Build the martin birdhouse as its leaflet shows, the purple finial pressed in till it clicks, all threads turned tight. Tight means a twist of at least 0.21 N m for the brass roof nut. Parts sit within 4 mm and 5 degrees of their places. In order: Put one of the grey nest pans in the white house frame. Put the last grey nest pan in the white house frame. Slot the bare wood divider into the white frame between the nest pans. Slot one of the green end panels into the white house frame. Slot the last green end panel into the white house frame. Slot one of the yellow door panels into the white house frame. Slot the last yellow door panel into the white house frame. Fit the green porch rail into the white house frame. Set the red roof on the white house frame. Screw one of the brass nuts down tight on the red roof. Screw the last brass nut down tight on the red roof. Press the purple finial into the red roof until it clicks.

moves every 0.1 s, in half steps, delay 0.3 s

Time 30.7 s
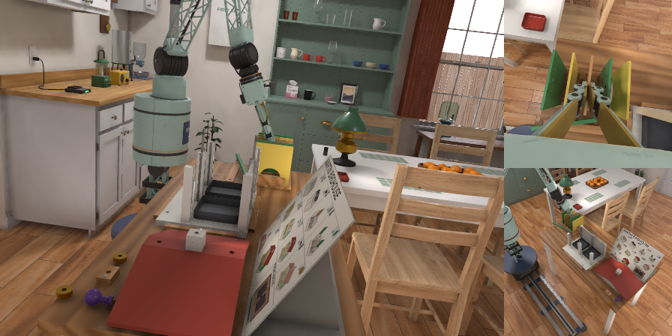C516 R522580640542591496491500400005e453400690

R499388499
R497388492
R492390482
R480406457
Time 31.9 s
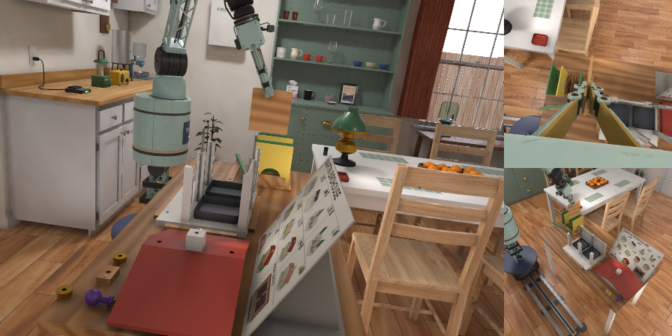C516 R511531617542591498492501400005e431384703

R456474398497502500500
R456474398
R456472398
R456474398
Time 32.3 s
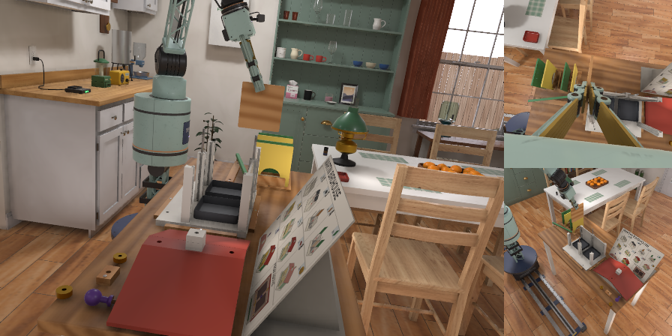C516 R501525596542591498492501400005e427389692

R456474398
R456474398
R457476402
R462482412
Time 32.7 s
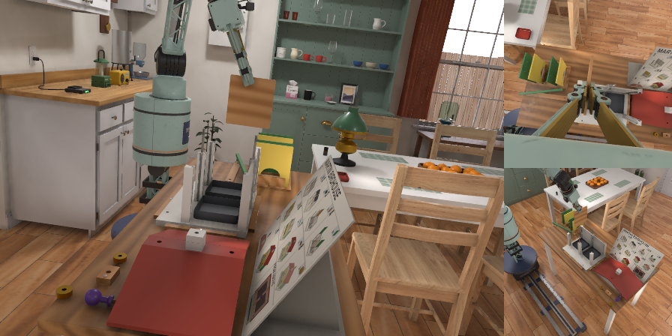C516 R492519575541591498492501400005e423396680

R469492427
R481510453
R492524476
R500522494
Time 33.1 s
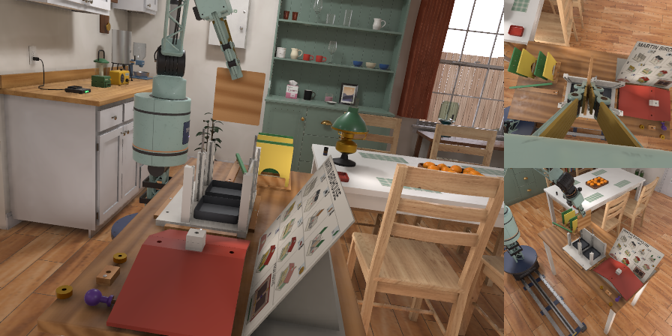C516 R482514555541591498492502400005e420406668

hold
hold
hold
hold
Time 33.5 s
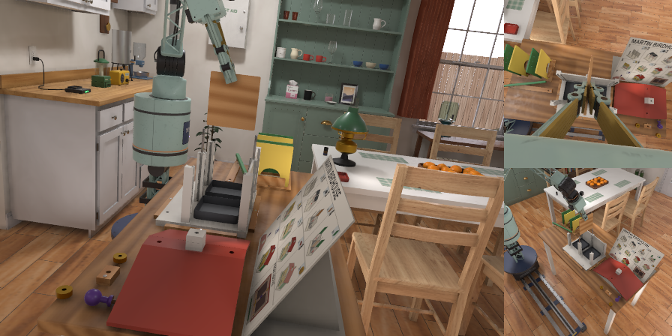C516 R480517548542591497491501400005e419411663

hold
R500518500
R500540500
R501566499
